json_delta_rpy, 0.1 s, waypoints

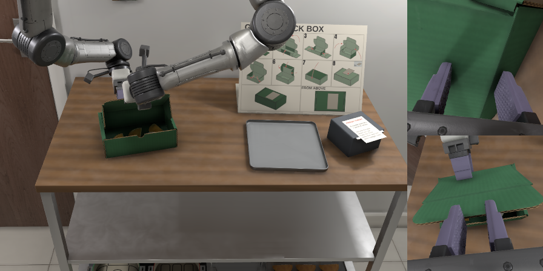R 2 45 221, 76 -21 -61, -27 -96 0, 26. L 157 32 91, -70 20 -68, 66 -20 -73, 56. Base. Camera -1000 464 903, 67 -42 -61, -52 -86 2

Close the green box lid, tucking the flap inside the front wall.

{"right": {"position": {"x": 4.3, "y": -2.6, "z": -15.0}, "rotation": {"roll": -0.1, "pitch": -0.6, "yaw": 0.0}}, "left": {"position": {"x": -2.7, "y": -0.7, "z": 0.0}, "rotation": {"roll": 0.0, "pitch": -0.1, "yaw": 0.0}}, "base": {"forward": 0.1, "left": -0.5, "turn_left": 0.0}}
